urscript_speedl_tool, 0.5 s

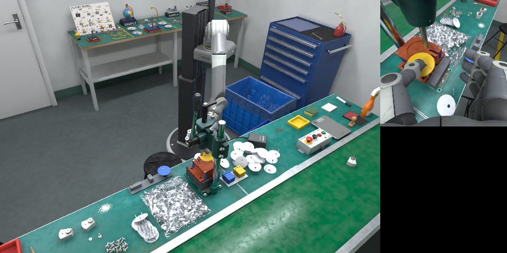R 77 1017 1123, -39 53 -75, -89 -1 46, 83, tips 0 -54 176, 30 52 178, 0 52 178, -30 52 178. Base. Camera 1937, 2 62 79, 100 -3 0

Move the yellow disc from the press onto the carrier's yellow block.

speedl(in_tool([0.013, -0.095, 0.025, 0.27, -0.30, -0.23]), a=5)
rq_move(115)
set_thumb([0.000, 0.000, 0.000])
set_index([0.000, 0.000, 0.000])
set_middle([0.000, 0.000, 0.000])
set_ring([0.000, 0.000, 0.000])
set_base([0.000, 0.000, 0.000])
